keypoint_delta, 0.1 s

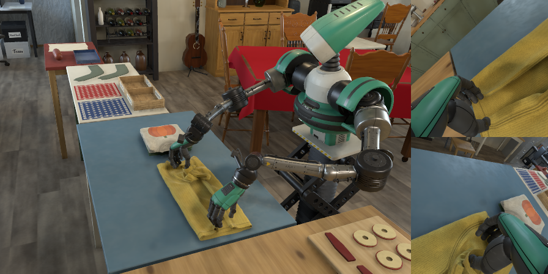R -64 746 1191, 9 99 -7, -82 12 56, 38, tips 15 20 124, 21 74 125, 4 73 125, -13 74 122, -27 76 109. L 92 755 910, 11 99 4, 92 -12 37, 37, tips 15 -21 124, 21 -73 125, 4 -73 126, -13 -74 122, -27 -75 109. Base. Camera 1596, 2 46 89, 100 -4 0

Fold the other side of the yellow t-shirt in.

R493492488498504509485500505t500499500i500501500m500501500r500501500l500500500 L496488497496503500487499498t500501500i500499500m500499500r500499500l500499500
